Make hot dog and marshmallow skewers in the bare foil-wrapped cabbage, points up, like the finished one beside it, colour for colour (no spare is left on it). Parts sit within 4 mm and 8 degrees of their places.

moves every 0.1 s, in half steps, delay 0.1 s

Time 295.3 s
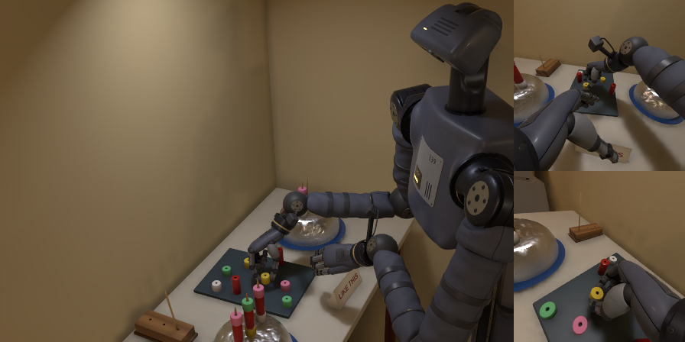C529 R490758579501591459400499496012t515526624i515562625m506544570r490540562l479539556e593724605 L540745570507575566599500489096t515512623i521394624m504394625r487393622l472396602e572720456

R528418557
R534424572
R536428579e521478551
R538428579
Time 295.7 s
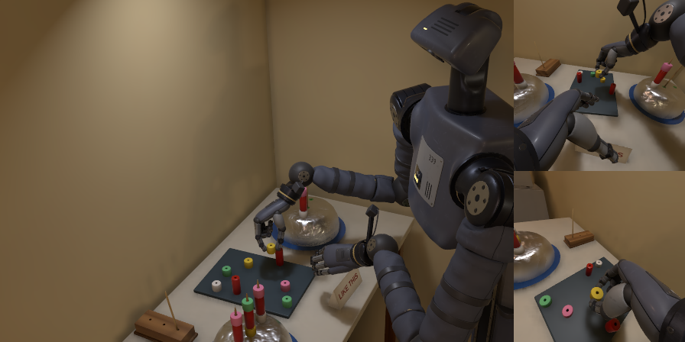C529 R497741593501591459400499496012t515526624i515562625m506544569r490541561l478540556e597720616 L540745570507575566599500489096t515512623i521394624m504394625r487393622l472396602e572720456

R539426577
R537426577
R537426577
R538426579
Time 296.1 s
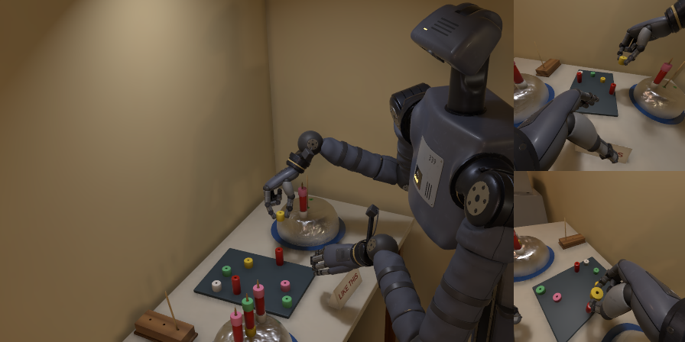C529 R505725610501591459400499496011t515526624i515562625m506544569r490541561l478540556e601713627 L540745570507575566599500489096t515512623i521394624m504394625r487393622l472396602e572720456

R538426579
R538428579e504472537
R538432579
R540436582
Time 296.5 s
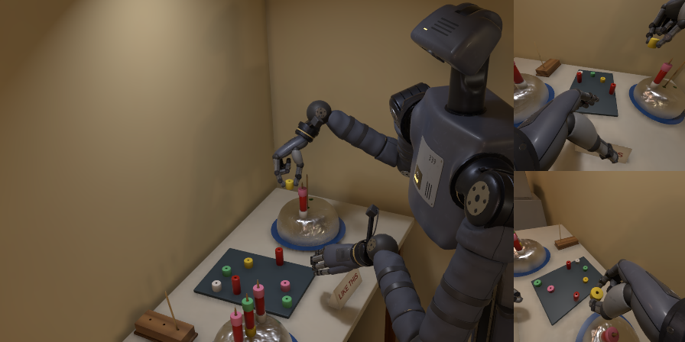C529 R513710627501591459400499496011t515526624i515562625m506544569r490541561l478540556e603707635 L540745570507575566599500489096t515512623i521394624m504394625r487393622l472396602e572720456

R542452588
R544472595
R545504591
R540530582
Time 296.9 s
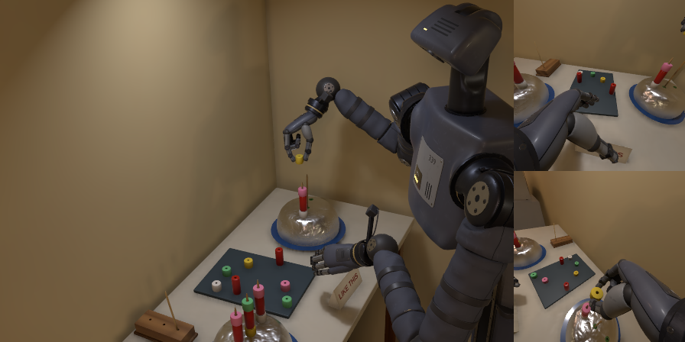C529 R522704647501591459400499496011t515526624i515562625m506544569r490541561l478540556e605702640 L540745570507575566599500489096t515512623i521394624m504394625r487393622l472396602e572720456

R530548562
R521550545
R515542529
R510530517
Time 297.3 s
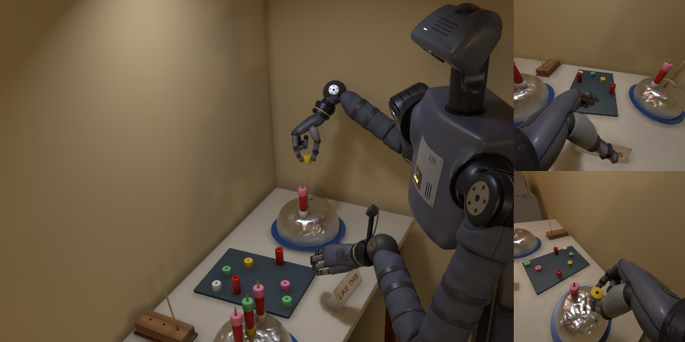C529 R527713657501591459400499496011t515526624i515562625m506544569r490541561l478540556e608703638 L540745570507575566599500489096t515512623i521394624m504394625r487393622l472396602e572720456

R504516507
hold
hold
hold
hold
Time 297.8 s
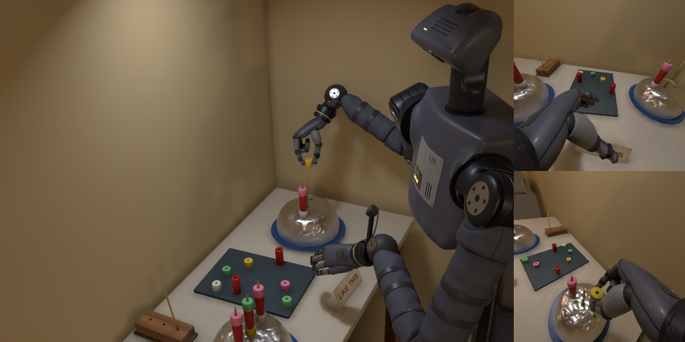C529 R528715658501591459400500496011t515526624i515562625m506544569r490541561l478540556e608703638 L540745570507575566599500489096t515512623i521394624m504394625r487393622l472396602e572720456

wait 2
R497502482
R491504466
R491504464
R493504473
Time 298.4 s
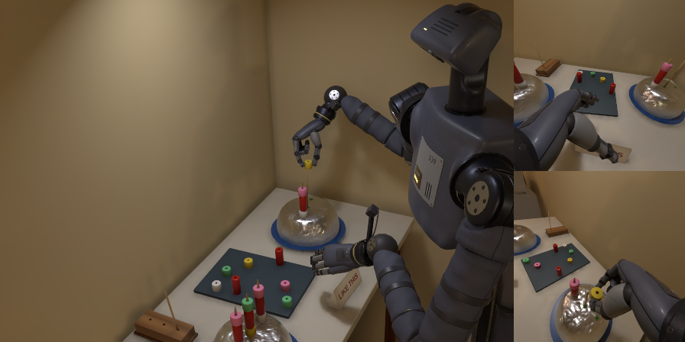C529 R527716654502591459400500496011t515526624i515562625m506544569r490541561l478540556e609705636 L540745570507575566599500489096t515512623i521394624m504394625r487393622l472396602e572720456

R496504484
R498506491
R499506498
R500506500
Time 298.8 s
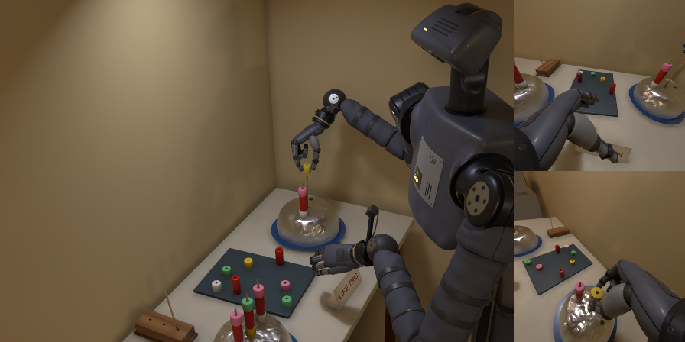C529 R526717651502591459400500496011t515526624i515562625m506544569r490541561l478540556e609705635 L540745570507575566599500489096t515512623i521394624m504394625r487393622l472396602e572720456

R500506500
R501508498
R500510500
R500512500
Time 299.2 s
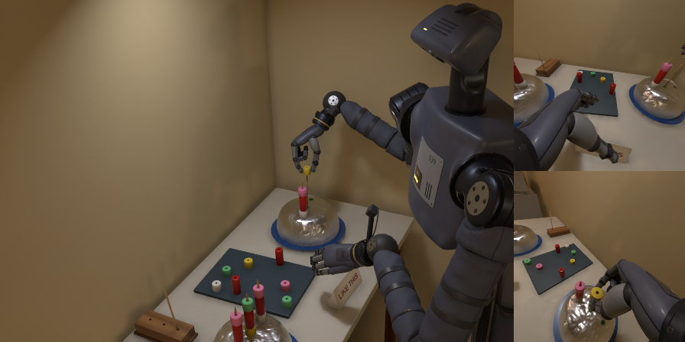C529 R526719651502591459400500496011t515526624i515562625m506544569r490541561l478540556e609706634 L540745570507575566599500489096t515512623i521394624m504394625r487393622l472396602e572720456

hold
R500502500
hold
hold
R500528500
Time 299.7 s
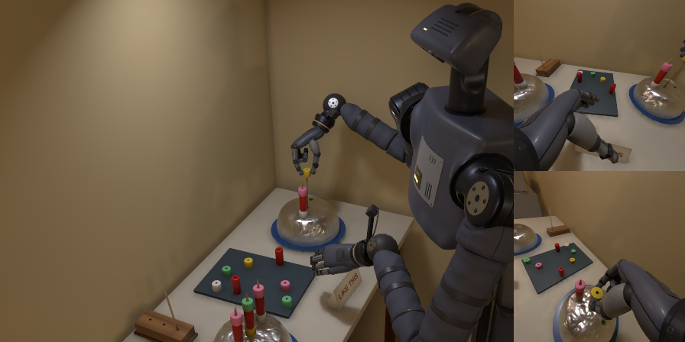C529 R526720651501591459400500496011t515526624i515562625m506544569r490541561l478540556e610706634 L540745570507575566599500489096t515512623i521394624m504394625r487393622l472396602e572720456

R498558501
R496578501
R495584503
R498584501
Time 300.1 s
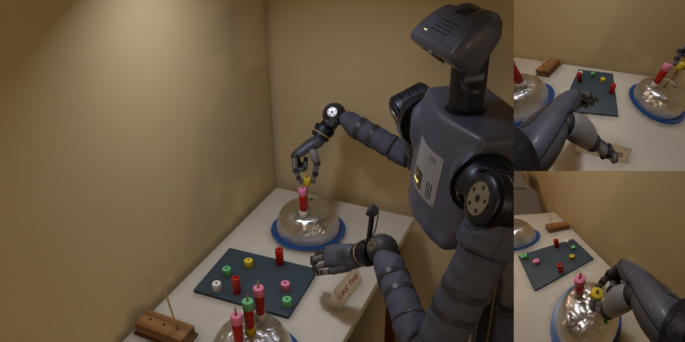C529 R525733651502591459400500495011t515527624i515562625m506544569r490541561l478540556e610709630 L540745570507575566599500489096t515512623i521394624m504394625r487393622l472396602e572720456

R498578499
R501558498
R501536498
R500518500
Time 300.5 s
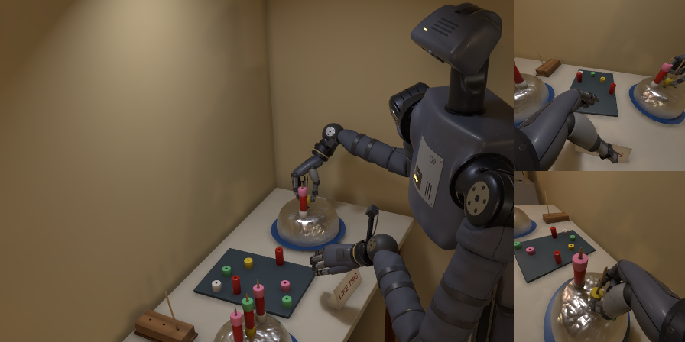C529 R525747651502591459400500495011t515527624i515562625m506544569r490541561l478540556e609712626 L540745570507575566599500489096t515512623i521394624m504394625r487393622l472396602e572720456

hold
hold
hold
hold
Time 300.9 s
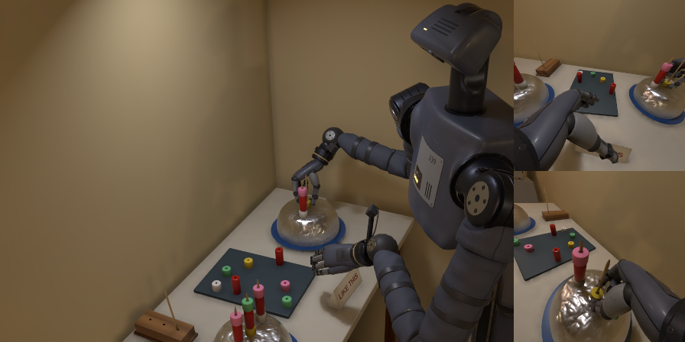C529 R525749651502591459400500495011t515527624i515562625m506544569r490541561l478540556e609712626 L540745570507575566599500489096t515512623i521394624m504394625r487393622l472396602e572720456

R500500500t501504499m500500499
R500502500t500502500i500499500
Rt500499500i500501500m500500501
R500496500t500498500i500502500m500500501
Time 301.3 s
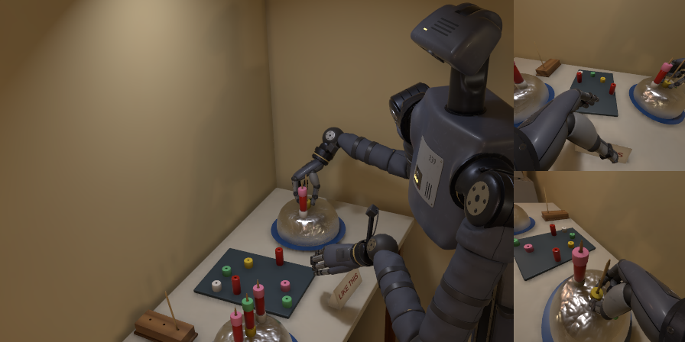C529 R525749652502591459400500496012t515526624i515562625m506544568r490541561l478540556e609712626 L540745570507575566599500489096t515512623i521394624m504394625r487393622l472396602e572720456

R501488504t500497500i500503500
R500478508t500496500i500504500
R500462516t500492500i500511500m500500501r500500502l500500501
R500446521t500495500m500500502l500499502
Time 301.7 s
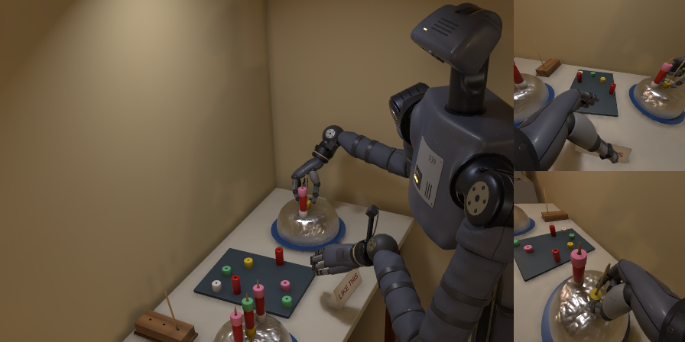C529 R525746653501591459400500496017t515523624i515566625m506544569r490541561l478540556e609711628 L540745570507575566599500489096t515512623i521394624m504394625r487393622l472396602e572720456

R501428513500502500500t500497500r500500502l501499503
R503416497t500499500i500503500m500499503r500500502
R506410472500504500500m500499503r500500502l500500502
R508412450500506500500l500500501e512498495
